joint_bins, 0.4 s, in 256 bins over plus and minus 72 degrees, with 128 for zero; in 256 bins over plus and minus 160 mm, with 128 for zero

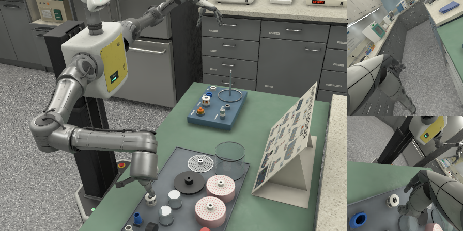R joints 35 85 -32 85 128 -99 -113, 492 -543 83, 12 10 -99, -51 86 2, 25, tips 14 22 134, 17 79 136, 7 47 80, -11 43 71. L joints -6 81 38 131 73 -99 50, 443 539 275, -1 0 -100, -93 -36 1, 104, tips 9 10 133, 25 -112 135, 7 -113 135, -11 -113 131. Torso joints 693. Base. Camera 888 -1304 954, -29 77 -56, 95 31 -7

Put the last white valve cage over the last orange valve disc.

124 125 127 127 125 131 125 61 128 128 128 128 128 128 128 128 128 128 128 128 128 128 128 128 128 128 128 255 128 128 128 128 128 128 128 128 128 128 128 128 128 128 128 128
